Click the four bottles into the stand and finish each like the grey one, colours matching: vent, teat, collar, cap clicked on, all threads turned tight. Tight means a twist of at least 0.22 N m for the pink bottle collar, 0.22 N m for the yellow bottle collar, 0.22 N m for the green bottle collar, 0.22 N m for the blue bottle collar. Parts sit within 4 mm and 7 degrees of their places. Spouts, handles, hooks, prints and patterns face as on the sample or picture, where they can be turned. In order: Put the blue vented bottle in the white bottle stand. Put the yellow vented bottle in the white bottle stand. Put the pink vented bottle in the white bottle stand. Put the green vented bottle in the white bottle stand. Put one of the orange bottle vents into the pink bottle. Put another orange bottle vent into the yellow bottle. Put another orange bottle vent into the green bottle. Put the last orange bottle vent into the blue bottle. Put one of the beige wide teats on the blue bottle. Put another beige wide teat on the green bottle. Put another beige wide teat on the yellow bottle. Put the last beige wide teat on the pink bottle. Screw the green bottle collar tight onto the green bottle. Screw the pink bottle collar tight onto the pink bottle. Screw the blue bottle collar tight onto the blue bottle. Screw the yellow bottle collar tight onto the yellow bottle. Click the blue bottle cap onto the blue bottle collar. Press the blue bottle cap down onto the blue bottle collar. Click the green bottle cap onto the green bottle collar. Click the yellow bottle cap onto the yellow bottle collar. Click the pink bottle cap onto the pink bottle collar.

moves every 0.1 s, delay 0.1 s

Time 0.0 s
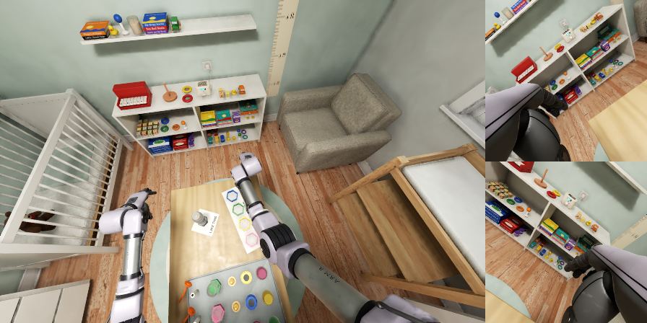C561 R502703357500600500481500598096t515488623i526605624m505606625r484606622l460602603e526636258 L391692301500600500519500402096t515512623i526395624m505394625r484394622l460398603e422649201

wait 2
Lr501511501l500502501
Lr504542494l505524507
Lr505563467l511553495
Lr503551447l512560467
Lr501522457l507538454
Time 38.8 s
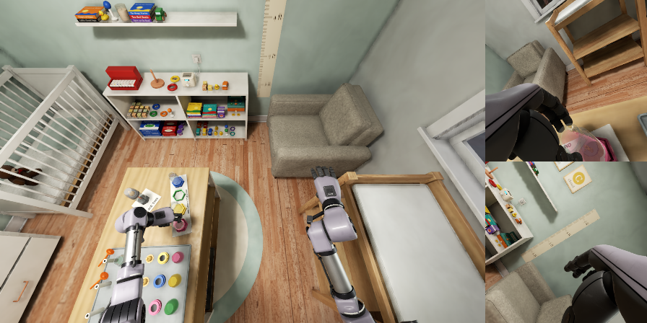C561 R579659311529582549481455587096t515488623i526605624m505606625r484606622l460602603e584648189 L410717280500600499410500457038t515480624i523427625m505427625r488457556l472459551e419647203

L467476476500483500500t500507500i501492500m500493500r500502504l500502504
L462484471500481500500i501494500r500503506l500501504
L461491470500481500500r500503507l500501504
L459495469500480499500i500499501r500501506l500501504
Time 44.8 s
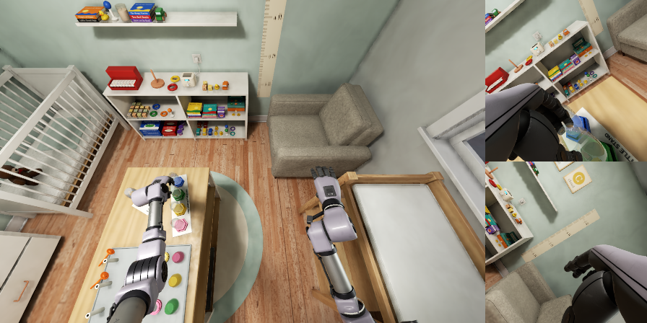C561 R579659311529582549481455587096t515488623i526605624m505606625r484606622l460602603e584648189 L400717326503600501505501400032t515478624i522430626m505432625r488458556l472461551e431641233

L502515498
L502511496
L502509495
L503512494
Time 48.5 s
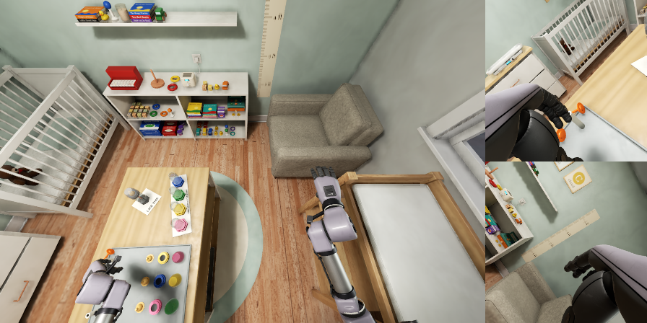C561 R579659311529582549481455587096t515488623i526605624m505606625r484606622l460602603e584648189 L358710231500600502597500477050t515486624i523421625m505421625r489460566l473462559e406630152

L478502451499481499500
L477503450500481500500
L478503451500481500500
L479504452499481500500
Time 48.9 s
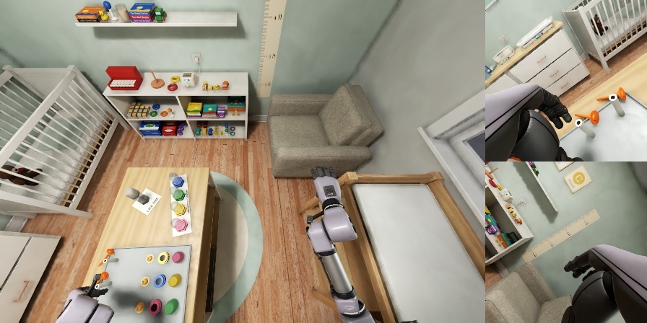C561 R579659311529582549481455587096t515488623i526605624m505606625r484606622l460602603e584648189 L349711209501600502600499505050t515486624i523421625m505421625r489460566l473462559e397617145

L479504452499481500500
L479505450499480500500
L478505451500481500500
L478505452500481499500
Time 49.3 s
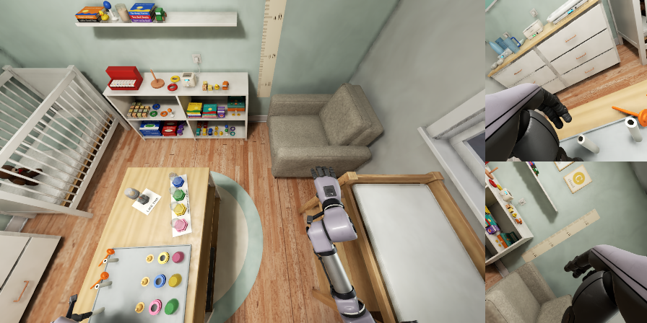C561 R579659311529582549481455587096t515488623i526605624m505606625r484606622l460602603e584648189 L338713186501600502593499537050t515486624i523421625m505421625r489460566l473462559e391607143

L478506451500481499500
L479508452499481500500
L479511452499481500500
L480513455499482500500
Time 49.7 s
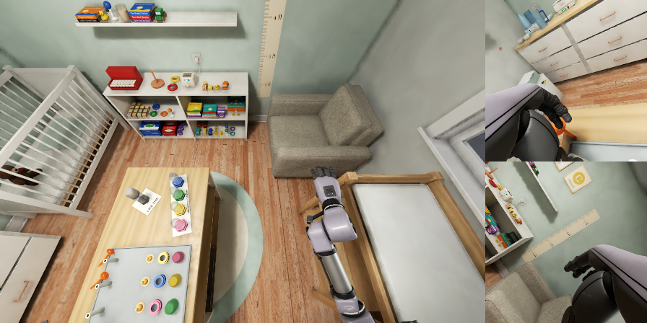C561 R579659311529582549481455587096t515488623i526605624m505606625r484606622l460602603e584648189 L330715167501600502581498559050t515486624i523421625m505421625r489460566l473462559e391606143

L484515463500484500500
L490516475500488500500
L495511488499494500500
L498505497499498500500
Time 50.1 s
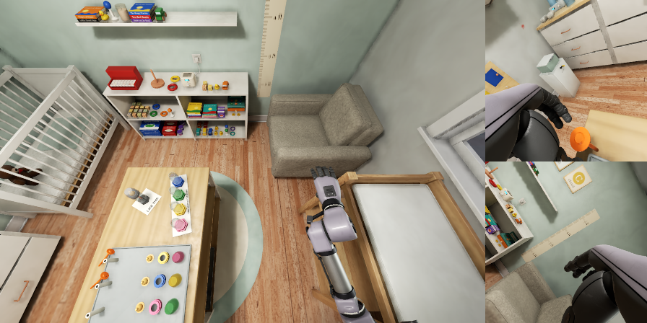C561 R579659311529582549481455587096t515488623i526605624m505606625r484606622l460602603e584648189 L323722151501600503564497576050t515486624i523421625m505421625r489460566l473462559e394616148

L500501500
hold
L500501500
L496508499499500501500
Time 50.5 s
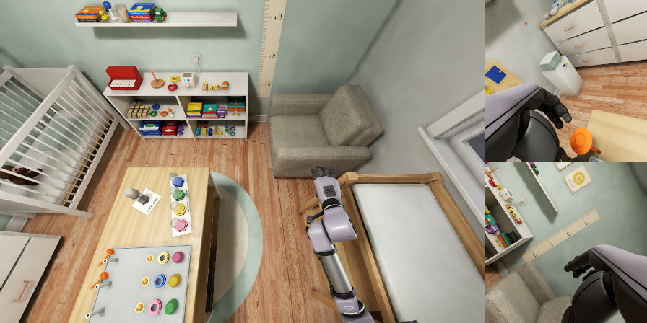C561 R579659311529582549481455587096t515488623i526605624m505606625r484606622l460602603e584648189 L323723151501600502564498577050t515486624i523421625m505421625r489460566l473462559e394617149

L494516499498500501500
L497520501
L499518501
L500511500
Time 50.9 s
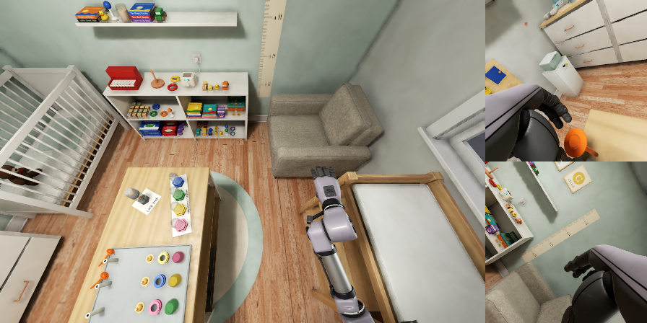C561 R579659311530582549481455587096t515488623i526605624m505606625r484606622l460602603e583648189 L321729151501600500564499577050t515486624i523421625m505421625r489460566l473462559e398627158

hold
hold
hold
Lt500498500i500502500m500501500
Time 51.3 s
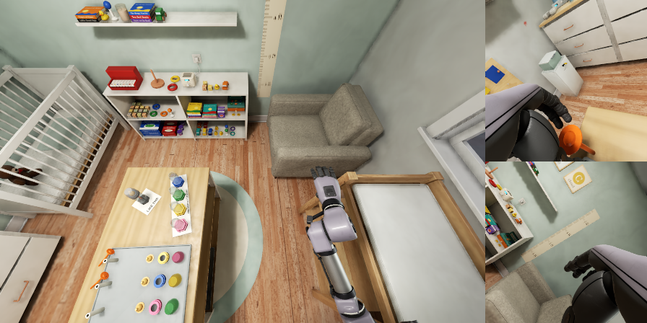C561 R579659311529582549481455587096t515488623i526605624m505606625r484606622l460602603e584648189 L321731151500600500564500577049t515486624i523421625m505421625r489460566l473462559e399628159

L499499499t500495500i500505500m500504500
hold
L499500499t500496500i500505500m500504501
Lt500496500i499505500m500504501
Lt500496500i499505500m500505500
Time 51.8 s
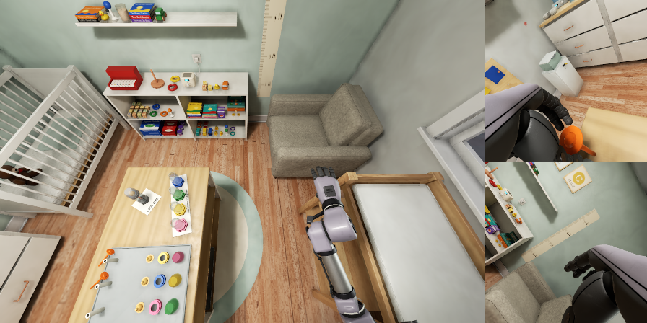C561 R579659311529582549481455587096t515488623i526605624m505606625r484606622l460602603e584648189 L321731150500600500564500577040t515481624i523426625m505425625r489460566l473462559e398628159

Lt500496500i499506500m500506500
Lt500501500i500501500m500506500
Lt501499500i500502500m500501500
Lt501494499i500503499m500500499r500500499l500500499
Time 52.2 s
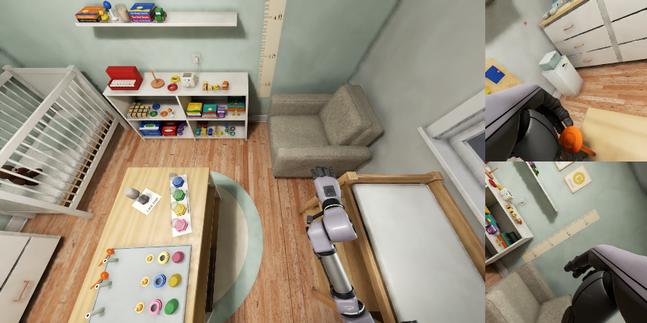C561 R579659311529582549481455587096t515488623i526605624m505606625r484606622l460602603e584648189 L321731150500600500564500577035t514481625i523430626m505431626r489460566l473462559e398628159

Lr500500497l500500497
Li500503499m500502499
L500498501500501501500r500500497
L499487504500503501500l500499498
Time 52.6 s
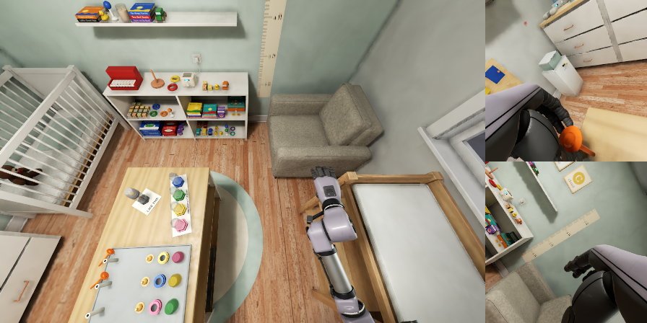C561 R579659311529582549481455587096t515488623i526605624m505606625r484606622l460602603e584648189 L321731150500600500564500577034t515479624i523430625m505430625r489459563l473462557e399628159

L499475510500506500500r500499498
L499469523500511500500
L502470537500516499500
L504475545500519499500
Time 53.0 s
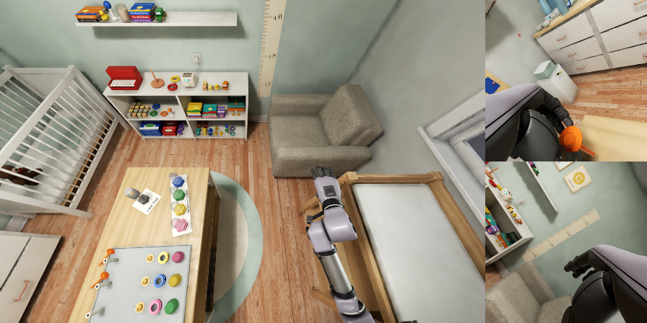C561 R579659311529582549481455587096t515488623i526605624m505606625r484606622l460602603e584648189 L321719160499600500575501566033t515479624i523430625m505430625r488459561l473461555e393614148

L505478547500520500500
L508480549500520500500
L509481549501519499500
L511483548501519499500
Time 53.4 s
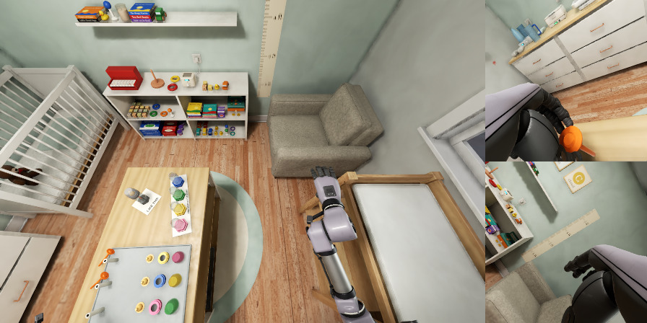C561 R579659311529582549481455587096t515488623i526605624m505606625r484606622l460602603e584648189 L324710180499600500591501542033t515479624i523430625m505430625r488459561l473461555e387604147

L513484548500520500500
L515486547500519500500
L516487547500519499500
L518487547501519499500
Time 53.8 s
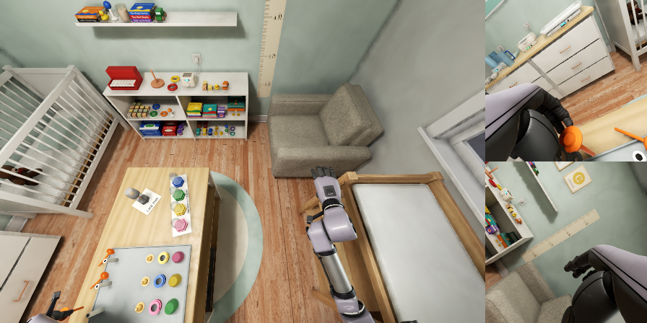C561 R579659311529582549481455587096t515488623i526605624m505606625r484606622l460602603e584648189 L329704198499600499598501518033t515479624i523430625m505430625r488459561l473461555e383600149

L520488546501519500500
L523488546500519500500
L524489545500519500500t499495500
L525490543501519500500
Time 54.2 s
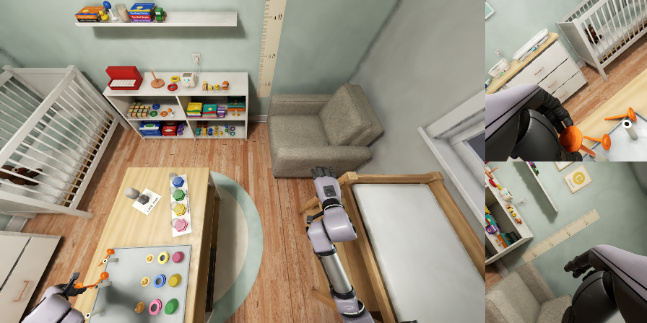C561 R579659311529582549481455587096t515488623i526605624m505606625r484606622l460602603e583648189 L339698220499600499599501486033t515479624i523430625m505430625r488459561l473461555e383602152

L528490543501520500500
L530491542500519499500
L531491542500519499500
L532492540501519500500
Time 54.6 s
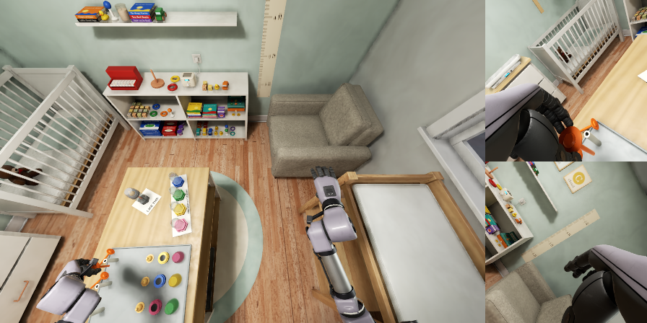C561 R579659311530582549481455587096t515488623i526605624m505606625r484606622l460602603e583648189 L350695236500600500593500462033t514479625i523430625m505430625r488459561l473461555e386610153

L534492539501520500500
L536493537500519500500
L537493536500519500500
L539495535500519500500
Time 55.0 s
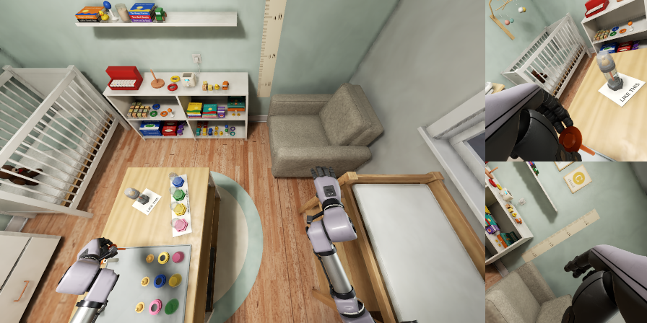C561 R579659311530582549481455587096t515488623i526605624m505606625r484606622l460602603e583648189 L365691252500600500578500438033t514479625i523430625m505430625r488459561l473461555e396624156

L540495533500519500500t502495499
L542496532500520500500
L543497530500520500500
L544498528500519500500
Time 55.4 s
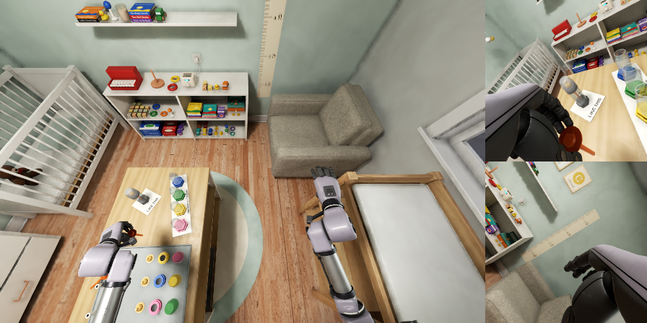C561 R579659311530582549481455587096t515488623i526605624m505606625r484606622l460602603e583648189 L384689268499600500554501416033t515479625i523430625m505430625r488459561l473461555e414642167

L545500526500519499500
L545502523500520499500
L544505521500519500500
L536509515500515500500
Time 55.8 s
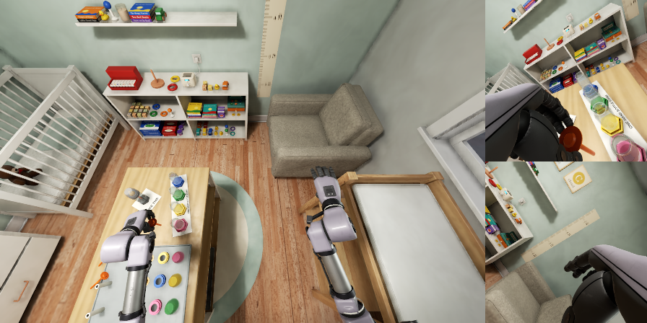C561 R579659311530582549481455587096t515488623i526605624m505606625r484606622l460602603e583648189 L402690277500600500532500405033t515479625i523430625m505430625r488459561l473461555e427649175

L526512510500512500500
L513508504500507500500
hold
L500501500
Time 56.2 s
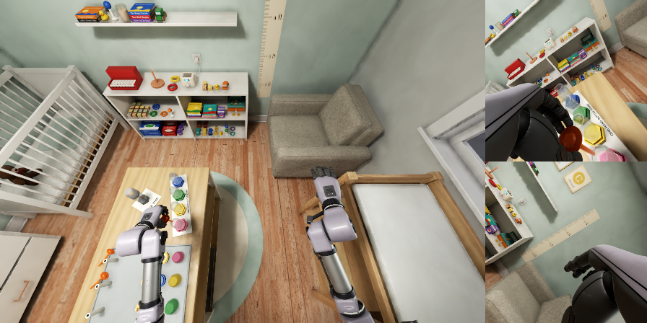C561 R579659311530582549481455587096t515488623i526605624m505606625r484606622l460602603e583648189 L411693281500600500517500402033t515479625i523430625m505430625r488459561l473461555e439653180

hold
L500502500
L499513500500500499500t499495499m500501500
L499526500499500498500
